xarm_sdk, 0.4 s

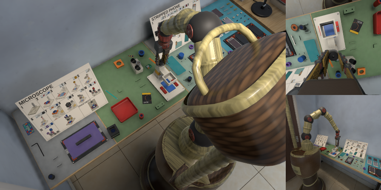R 492 -286 974, 0 0 -100, 36 93 0, 33. Base. Camera 42 404 2092, 29 -35 -89, -73 -68 3
arm.set_servo_cartesian([492.2, -285.9, 973.8, -179.8, -0.1, 158.9])
arm.set_gripper_position(215)
base.move(0.0, 0.0, 0.0)

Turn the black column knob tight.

arm.set_servo_cartesian([492.3, -286.1, 973.3, -179.9, -0.1, 159.0])
arm.set_gripper_position(292)
base.move(0.1, 0.2, 0.0)
